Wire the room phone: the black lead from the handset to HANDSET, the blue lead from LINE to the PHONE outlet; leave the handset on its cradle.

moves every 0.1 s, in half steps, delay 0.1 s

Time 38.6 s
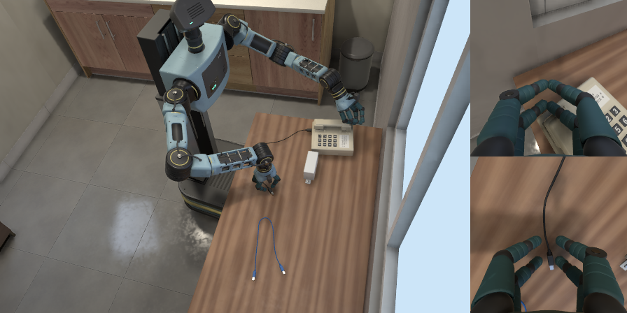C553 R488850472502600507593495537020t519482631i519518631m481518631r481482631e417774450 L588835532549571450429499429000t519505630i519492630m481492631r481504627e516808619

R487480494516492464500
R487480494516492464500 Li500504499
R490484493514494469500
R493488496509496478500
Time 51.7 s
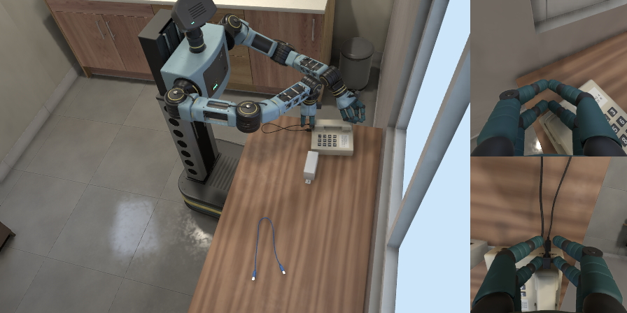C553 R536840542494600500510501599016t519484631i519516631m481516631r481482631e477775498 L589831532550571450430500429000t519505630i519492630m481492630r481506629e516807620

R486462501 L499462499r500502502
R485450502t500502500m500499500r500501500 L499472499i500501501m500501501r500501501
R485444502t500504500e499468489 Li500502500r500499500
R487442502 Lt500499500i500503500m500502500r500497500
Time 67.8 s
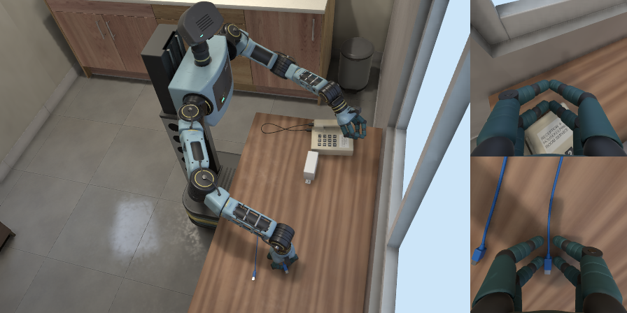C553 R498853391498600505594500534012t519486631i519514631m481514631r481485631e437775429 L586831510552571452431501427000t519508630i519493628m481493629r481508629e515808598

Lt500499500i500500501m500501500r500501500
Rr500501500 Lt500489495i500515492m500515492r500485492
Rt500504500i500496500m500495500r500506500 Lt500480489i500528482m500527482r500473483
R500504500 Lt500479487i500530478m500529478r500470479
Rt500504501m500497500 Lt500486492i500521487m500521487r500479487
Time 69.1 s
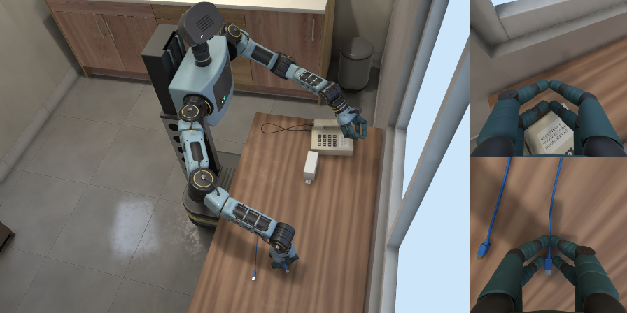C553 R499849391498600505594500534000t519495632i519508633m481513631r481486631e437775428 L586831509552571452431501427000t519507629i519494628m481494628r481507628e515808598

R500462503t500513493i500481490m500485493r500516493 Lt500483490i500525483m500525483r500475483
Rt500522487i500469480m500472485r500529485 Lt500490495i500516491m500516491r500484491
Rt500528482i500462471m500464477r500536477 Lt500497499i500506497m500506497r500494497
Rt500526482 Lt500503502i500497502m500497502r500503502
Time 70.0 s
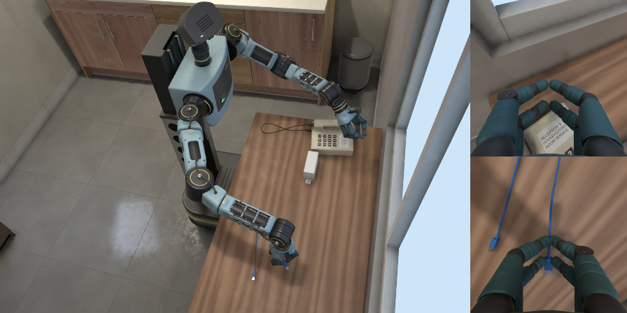C553 R499843391498600505594500534000t519497631i519507632m481511630r481488630e435773428 L586831509552571452431501427000t519509630i519492629m481492629r481509629e515808598

Lt500484491i500523485m500523484r500477485
Lt500491496i500514492m500515492r500486492
Lt500498499i500505498m500505498r500495498
Lt500503502i500496502m500497502r500504502
Lt500503502m500497502r500504502
Lm500497501
Lt500499500i500501500m500501500r500499500
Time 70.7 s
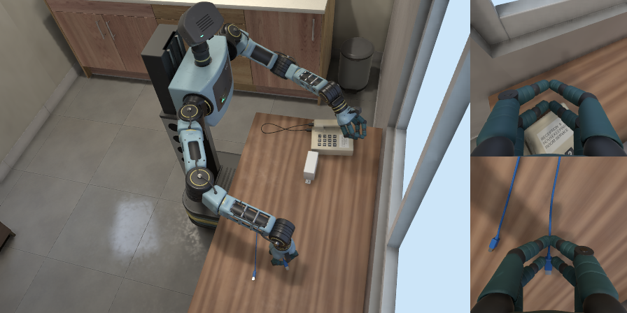C553 R499843391498600505594500534000t519497631i519507632m481511630r481488630e435773428 L586831509552571452431501427000t519508630i519493628m481493629r481508629e515808598

Lt500488494i500516492m500516491r500484492
Lt500479488i500528482m500528481r500472482
Lt500480487i500529479m500529479r500471479
Lt500487493i500520488m500520488r500480488
Lt500494496i500510494m500511494r500490494
Lt500500501i500501500m500501500r500499500
Lt500503501i500497501m500497501r500503501
Li500497501m500497501r500503501
R498494510500498500500
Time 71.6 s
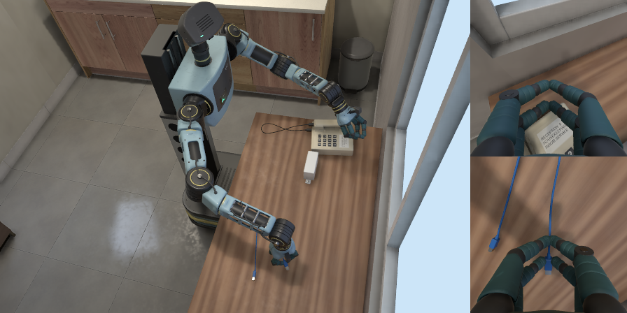C553 R499843391498600505594500534000t519497631i519507632m481511630r481488630e435773428 L586831509552571452431501427000t519508630i519493628m481493629r481508629e515808598

R498490523500494500500 Lt500494497i500508496m500508496r500491496
R501486547500488500500 L498502501t500484492i500522487m500522487r500478487
R503484574498482501500e475488495 L497506503t500478487i500530478m500530478r500470478
R508484604500476500500e472488495 L497514503498502501500t500484491i500523484m500524484r500476484
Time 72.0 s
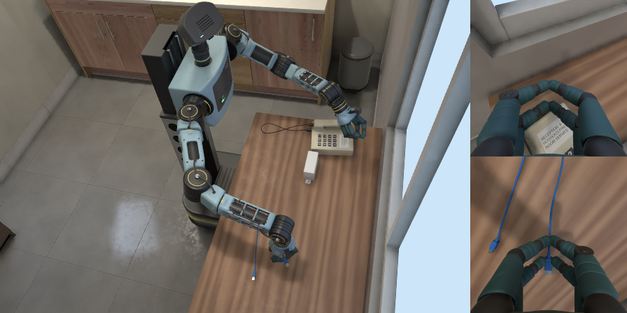C553 R499842395498600505593500538000t519497631i519507632m481511630r481488630e434772428 L586831509552571452431501427000t519506628i519495627m481495628r481506627e515808598

R509486627501470502500e472488498 L497522503t500491495i500515491m500515491r500485491
R509490642501466502500 L500532503t500497499i500505498m500505498r500495498
R510494650501464502500 L500536503t500503502i500497502m500497502r500504502
R510496652501464502500 L498536501t500503502i500496502m500496502
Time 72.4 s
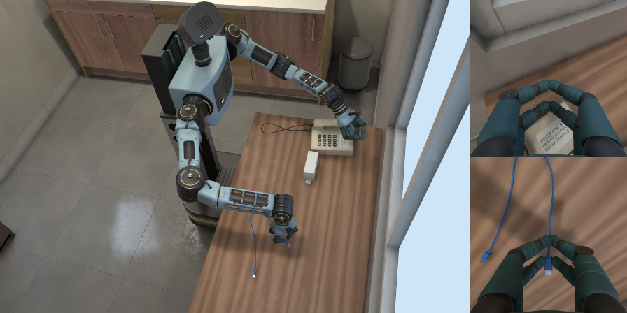C553 R500841414496600504585501552000t519497631i519507632m481511630r481488630e429770427 L586835509551571451431500428000t519506629i519495628m481495628r481507628e515809599

R510498652501464502500 L497532503i500497501m500497501
R510498655501464502500 L497528503t500494497i500508496m500508496r500492496
R510498655503464500500 L498524504t500484491i500522486m500522486r500478487
R511498657503464500500e551496504 L500520503t500479486i500530478m500531478r500469478
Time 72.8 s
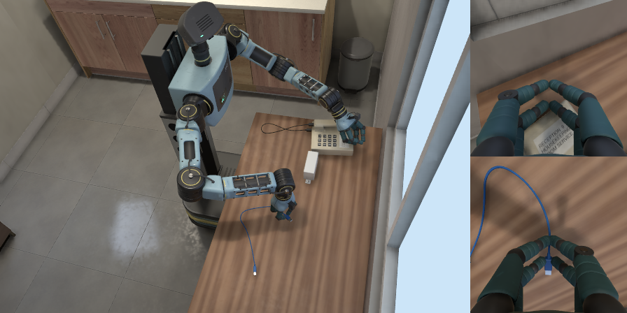C553 R502840437495600503574502568000t519497631i519507632m481511630r481488630e429771427 L586840509551571451431500428000t519507629i519494628m481494628r481507628e513810598

R513498655503464503500 L500518503t500484490i500523484m500524484r500476484
R513498655503464503500 L498516501t500491495i500514492m500515491r500485492
R513498655501464502500 L500520503t500498499i500505498m500506497r500495498
R516500653501464502500 L500522503t500504502i500496502m500497501r500504502
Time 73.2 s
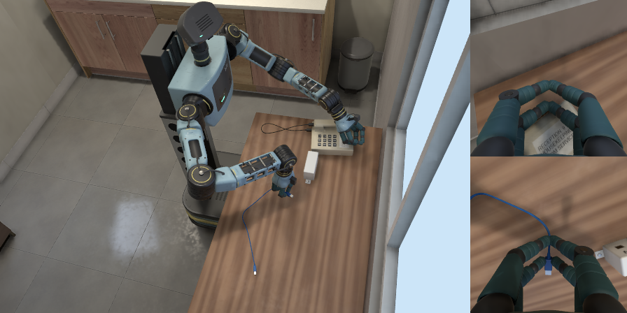C553 R504840461493600502559502581000t519497631i519507632m481511630r481488630e438770428 L586842509551570450431500428000t519506628i519495627m481495628r481505627e513811598

R519500653501464502500
R524500651501464502500e610500545 L498522504r500506503
R530500651501464502500 L500522506t500494497i500508496m500509495r500498499
R534502650501462502500 Lt500484492i500522487m500522486r500487492
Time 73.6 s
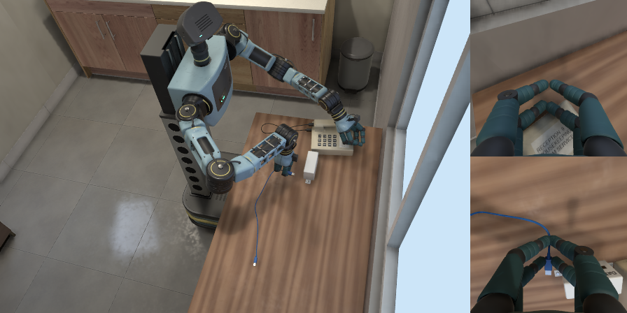C553 R506840482492600501545503589000t519497631i519507632m481511630r481488630e453771433 L586842509551570450430499428001t519509630i519492629m481490629r481503625e513811598

R539504649501462502500 Lt500478486i500531478m500530477r500479484
R541512642501464502500 Lt500484491i500524485m500524484r500484490
R541520633503468500500e595514595 Lt500490495i500515491m500515491r500493496
R543528611502474499500 Lt500497499i500506497m500506497r500502502
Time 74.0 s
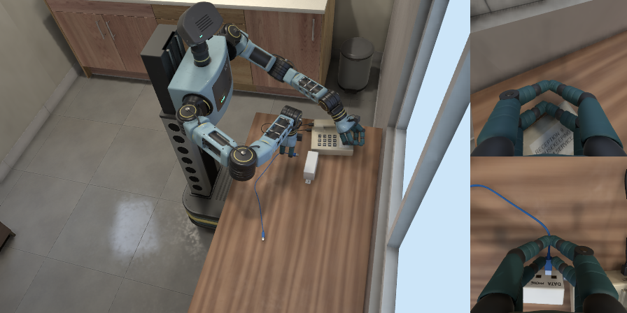C553 R513842507491600498523504597000t519497631i519507632m481511630r481488630e472772445 L586842508551570450430499428000t519505628i519495627m481493627r481502623e513811597

R544536584502478499500 Lt500503502i500497502m500497502r500510506
R543538553 Li500497501
R539538527502492499500 Lt500502501i500497501
R532530509 Lt500495497i500507496m500508496r500499501
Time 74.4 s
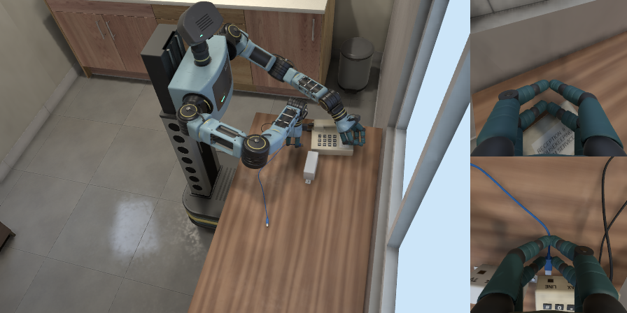C553 R519847520491600498512503599000t519497631i519507632m481511630r481488630e482775458 L586842509551570450431499428000t519508630i519493629m481490629r481505624e513811597

R523520502 Lt500485491i500521487m500522486r500486493
R514512498 Lt500479486i500529478m500530477r500477485
Lt500485491i500523485m500523484r500483490
Lt500492496i500514492m500514492r500492497
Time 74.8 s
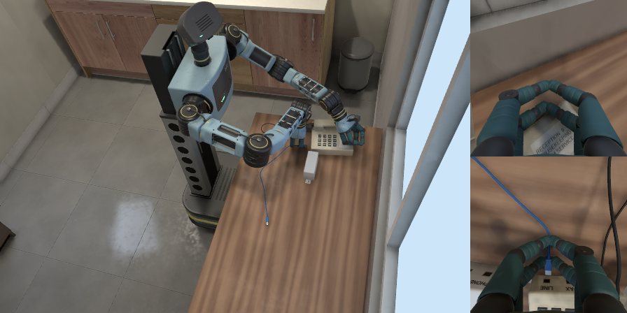C553 R523850520491600498511503599000t519497631i519507632m481511630r481488630e484777461 L586842508551570450430499428000t519505628i519496627m481494627r481503623e513811597

Lt500498499i500504498m500505498r500501502
Lt500504502i500495502m500497502r500509506
Lt500504502m500497502
hold
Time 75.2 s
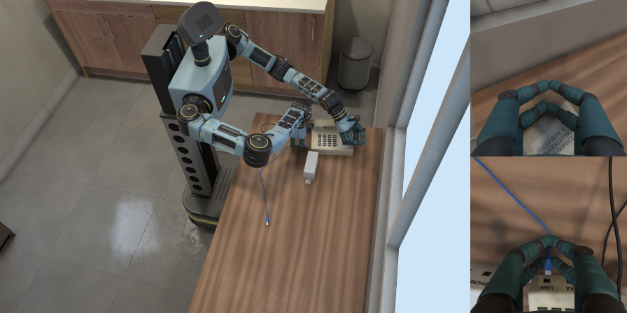C553 R523850520492600498511503599000t519497631i519507632m481511630r481488630e484777461 L586842509551570450431499428000t519508629i519493628m481491629r481504624e513811597

Lt500495498i500508497m500508496r500500501
Lt500484492i500522488m500522487r500486493
Lt500477487i500531479m500531478r500478485
Lt500483491i500523485m500523484r500483490
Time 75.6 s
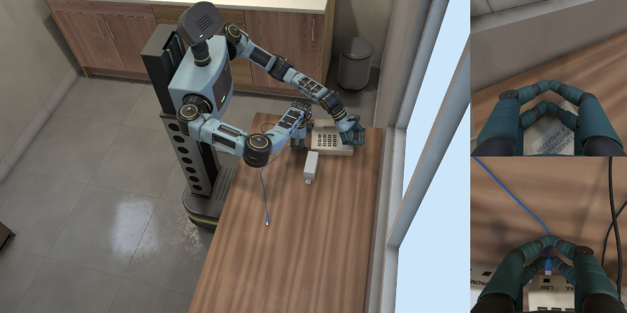C553 R523850520492600498511503599000t519497631i519507632m481511630r481488630e484777461 L586842509551570450430499428000t519506628i519496627m481493628r481503623e513811597

R501502502 Lt500490495i500514492m500514492r500492497
Lt500497499i500505498m500505498r500501502
Lt500503502i500496502m500496502r500509506
Lm500497502
Li500497501
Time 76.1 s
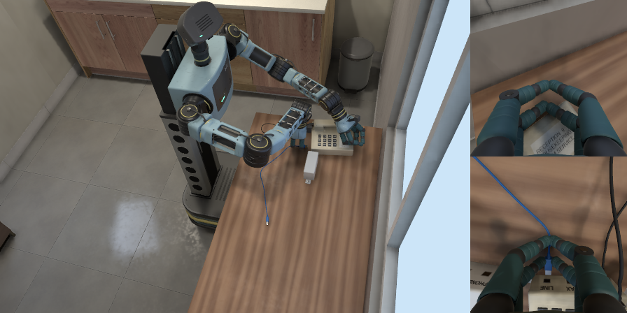C553 R523851520492600498511503599000t519497631i519507632m481511630r481488630e484778461 L586842509551570450431499428000t519507629i519495628m481492629r481504623e513811597

R500500500 Lt500494497i500508496m500508496r500500501
Lt500484491i500522487m500523486r500486493
Lt500479486i500530478m500531477r500478485
Lt500484491i500522485m500523485r500484491
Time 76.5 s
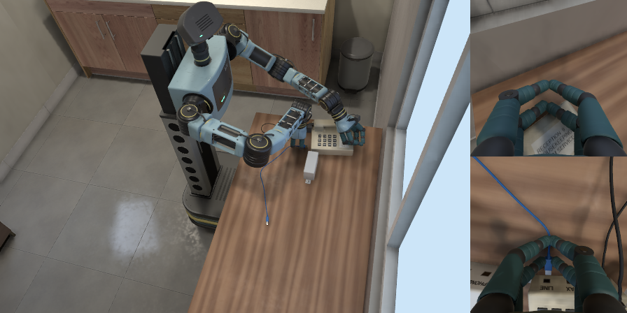C553 R523851520492600498511503599000t519497631i519507632m481511630r481488630e484778461 L586842509551570450430499428000t519506629i519495628m481493628r481504624e513811597

Lt500491495i500513492m500514492r500493497
R503500500 Lt500498499i500504498m500504498r500502502
R507500499 Lt500504502i500496502m500496502r500509506
R510500496
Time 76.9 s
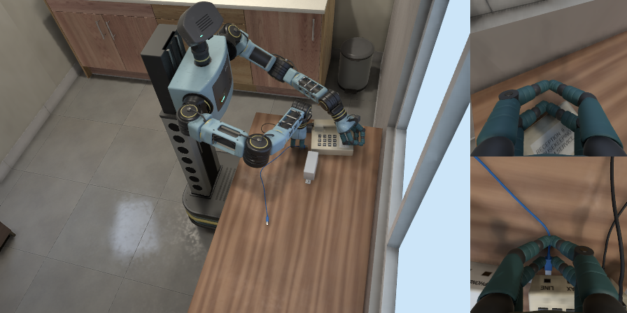C553 R523851520492600498511503599000t519497631i519507632m481511630r481488630e484778461 L586842509551570450431499428000t519507629i519495627m481493628r481503623e513811597

R515498495 Lr500508505
R515498495 Lt500492496i500510494m500511494r500497499
R516500497 Lt500482490i500524485m500525484r500484491
R514500498 Lt500479486i500529478m500530477r500478485
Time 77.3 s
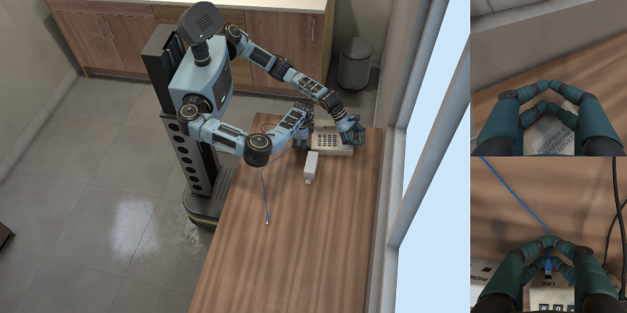C553 R525851519492600498511503599000t519497631i519507632m481511630r481488630e484778461 L586842509551570450431499428000t519507629i519494628m481493629r481504623e513811598

R513500500 Lt500486492i500521486m500521486r500485492
R513500500 Lt500492496i500512493m500512493r500494498
R516500500500500500500 Lt500499500i500503499m500503499r500503503
R520500499 Lt500504502i500496502m500496503r500509506
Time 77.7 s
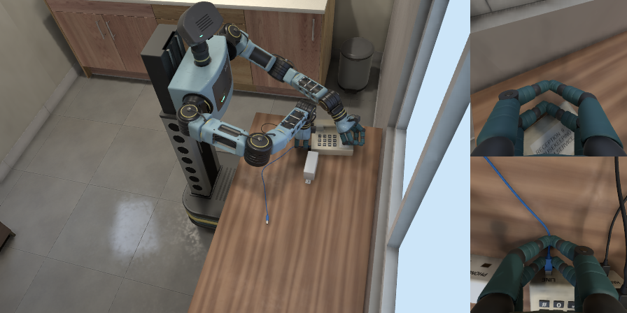C553 R527850518492600498511502599000t519497631i519507632m481511630r481488630e485778462 L586843508551570450431499428000t519506628i519495627m481494628r481503622e513811597

R521500497 Li500496502m500497502
R524500498
R524502498 Lt500492496i500510495m500511494r500497499
R521502497 Lt500482490i500524485m500525484r500484491
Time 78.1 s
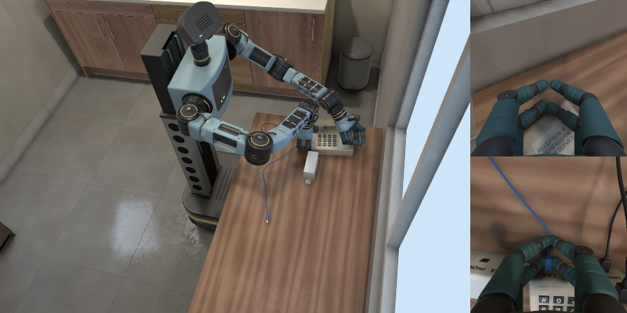C553 R530850518491600498511503599000t519497631i519507632m481511630r481488630e485778463 L586842509551570450431499428001t519509630i519492629m481490630r481504624e513811597

R521502497 Lt500478487i500530479m500530478r500478485
Lt500485492i500522486m500522485r500485491
Lt500492496i500513493m500514492r500495498
Lt500498500i500504499m500504498r500505503
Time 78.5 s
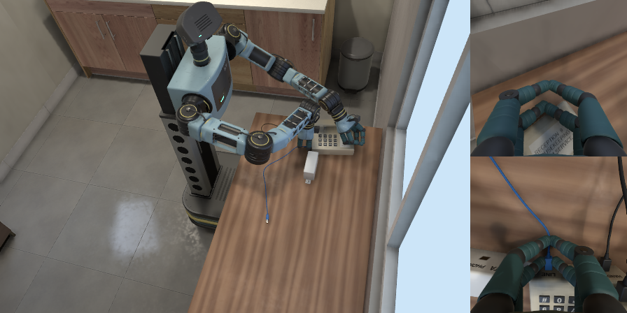C553 R530850518491600498511503599000t519497631i519507632m481511630r481488630e486778464 L586842509551570450430500428000t519506628i519495627m481492629r481501622e513811597

Lt500503502i500497502m500498502r500511506
Li500497502
hold
Lt500497498i500504497m500507497r500505503
Lt500487492i500519488m500520487r500493495
Lt500479486i500530478m500530476r500483486
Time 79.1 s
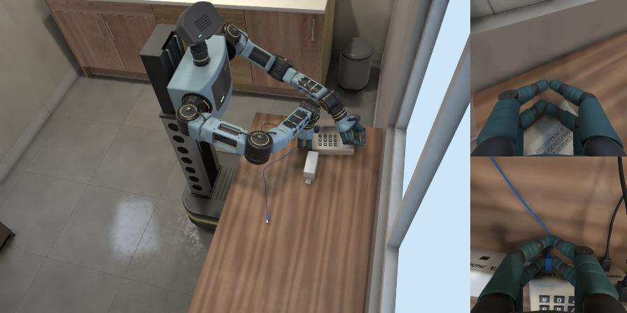C553 R530850518491600498511503599000t519497631i519507632m481511630r481488630e486778464 L586842509551570450430500428000t519508630i519493629m481490631r481502623e513811597

R513502500 Lt500483490i500524484m500525482r500486490
R508502501 Lt500490495i500515491m500516490r500495497
R501502502 Lt500497499i500506497m500507497r500504503
R494502502 Lt500503502i500496502m500498502r500512507
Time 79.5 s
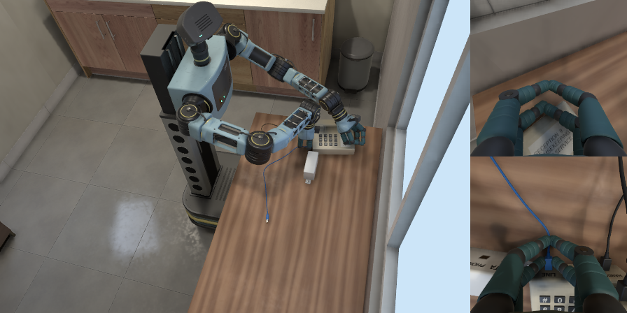C553 R531850518491600498511503599000t519497631i519507632m481511630r481488630e486778464 L587843509551570450430500428000t519505628i519495627m481492628r481499621e513811597

R493502501 Lt500503502m500499502
R493502501
Lt500495498i500507497m500509497r500506504
Lt500485492i500521488m500522487r500494497
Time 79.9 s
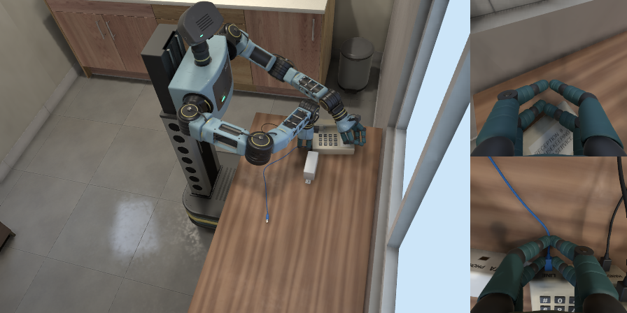C553 R530850518492600498511502599000t519497631i519507632m481511630r481488630e485778463 L587843509551570450430500428000t519508630i519492629m481489631r481500621e513811598

Lt500478486i500531478m500531476r500485488
Lt500483490i500525483m500526481r500489492
Lt500490495i500516491m500517490r500496499
Lt500496499i500507497m500508497r500504504
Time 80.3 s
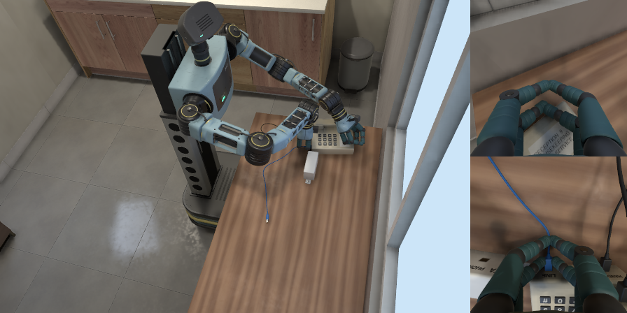C553 R530850518492600499511502599000t519497631i519507632m481511630r481489630e485778463 L586843509551571451430500428000t519505628i519496627m481492629r481499620e513811598

Lt500503502i500497502m500498502r500512508
Li500497501
Li500497501
Lt500497498i500504497m500507497r500507505
Lt500487492i500519489m500520488r500495498
Lt500479487i500530479m500530477r500485490
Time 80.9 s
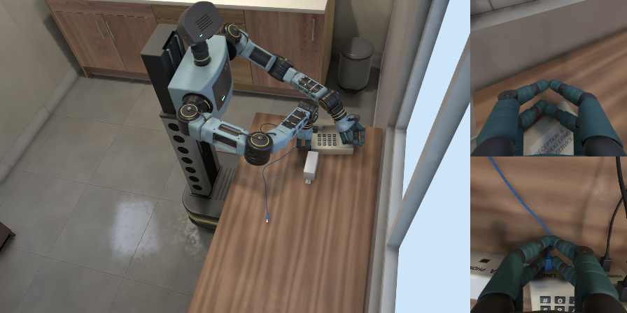C553 R529850518492600498511502599000t519497631i519507632m481511630r481489630e485778463 L586843509551571451430500428000t519507629i519494628m481491630r481500621e513811598

Lt500482490i500525483m500526481r500488492
Lt500489495i500516491m500517490r500495499
Lt500496499i500507497m500509497r500504504
Lt500502501i500497501m500500501r500512508
Lt500503501i500496502m500499502r500513508
hold
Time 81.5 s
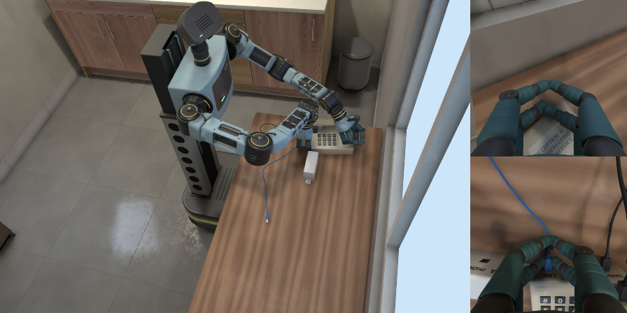C553 R529850518492600498511502599000t519497631i519507632m481511630r481488630e485778463 L586843509551571451430500428000t519507629i519494628m481490630r481500620e513811598

Lt500498499i500504498m500506498r500507506
Lt500487493i500519489m500520488r500495499
Lt500478487i500530478m500530476r500485490
Lt500482490i500525483m500526481r500488493
Lt500489495i500516491m500518489r500496499
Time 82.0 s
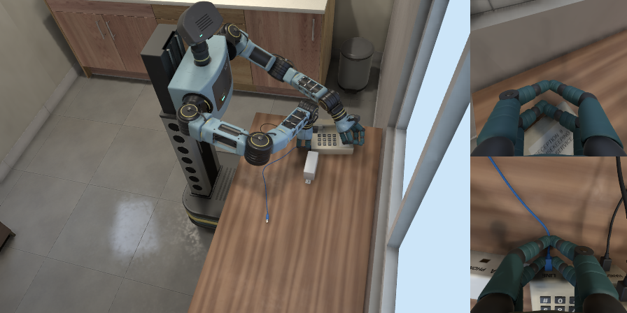C553 R529850518492600498511502599000t519497631i519507632m481511630r481489630e485778463 L586843509551571451430500428000t519506628i519496627m481492629r481499619e513811598

Lt500496498i500507497m500509496r500504504
Lt500503501i500497501m500500501r500512508
Lt500503502i500496502m500499502r500513509
Lr500513508
Lt500497499i500503498m500507497r500507506
Lt500487493i500518489m500520488r500495499
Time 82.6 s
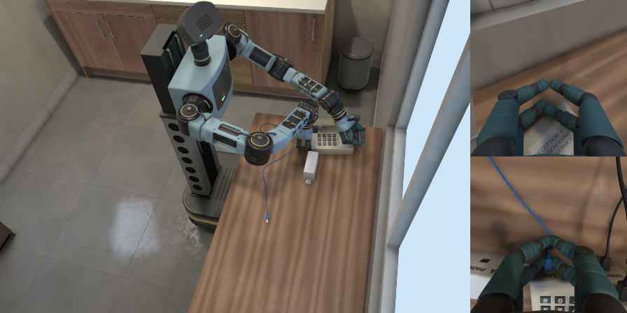C553 R529850518492600498511503599000t519497631i519507632m481511630r481488630e485778463 L586843510551571451430500428001t519509630i519492629m481489631r481500620e513811598

Lt500478486i500530478m500530476r500485490
Lt500482489i500526482m500528479r500487492
Lt500489494i500517490m500520488r500495498
Lt500495498i500508496m500511495r500503504
Lt500502501i500499501m500502500r500511508
Lt500504502i500496502m500499502r500513509
Li500496502m500500501r500513508
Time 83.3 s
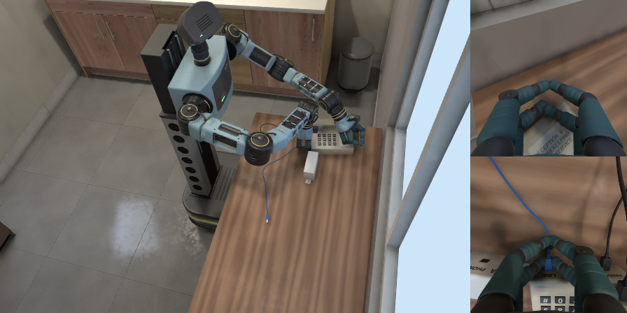C553 R529850518492600498511502599000t519497631i519507632m481511630r481488630e485778463 L586843509551571451430500428000t519507629i519494627m481490630r481499620e513811598

Lt500499500i500500499m500504499r500510507
Lt500488494i500515491m500518490r500498500
Lt500479488i500528481m500529479r500488492
Lt500481488m500528478r500487491
Lt500488493i500517490m500520487r500494498
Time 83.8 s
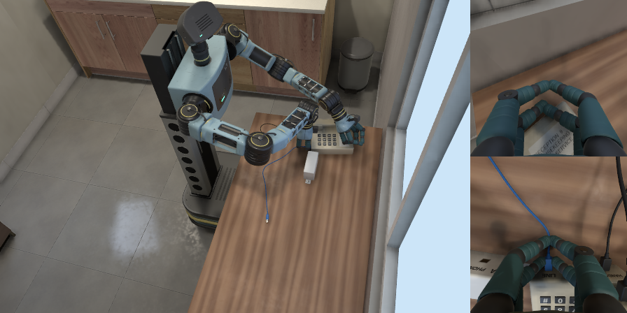C553 R529850518492600498511502599000t519497631i519507632m481511630r481489630e485778463 L586843509551571451430500428000t519506628i519495626m481492630r481499619e513811598

Lt500495498i500508497m500511495r500503504
Lt500502501i500498501m500502500r500511508
Lt500504502i500495503m500499502r500513509
Li500496502
Lt500499500i500501500m500504499r500510507
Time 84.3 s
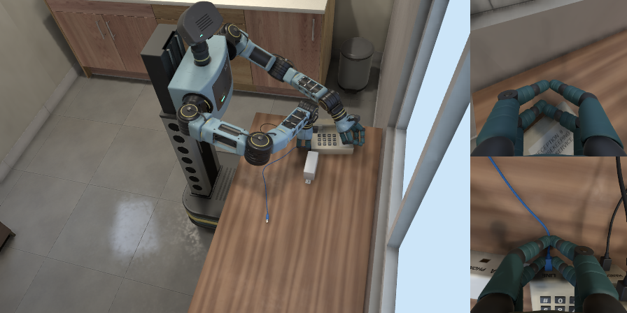C553 R529850518492600498511503599000t519497631i519507632m481511630r481488630e485778463 L586843510551571451430500428000t519508629i519494628m481490631r481499619e513811598

Lt500488494i500516491m500518490r500498501
Lt500479488i500528481m500529479r500488493
Lt500481488i500527481m500528478r500487491
Lt500488493i500517489m500520487r500494498
Lt500495497i500508495m500511494r500503503
